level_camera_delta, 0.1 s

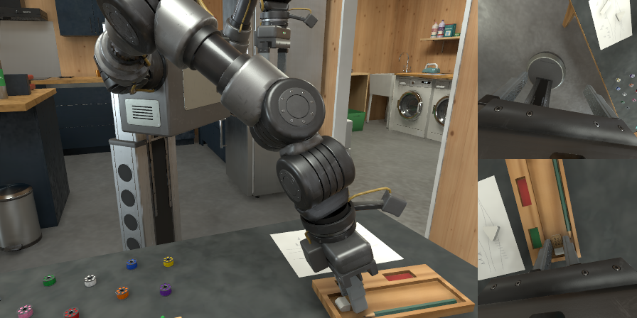R 163 333 404, 34 94 7, 20 0 -98, 23. L 85 54 845, 0 100 0, -43 0 -90, 110. Camera 1161, 0 29 96, 100 1 0

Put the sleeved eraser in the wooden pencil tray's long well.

R500490501500500500510 L500500500
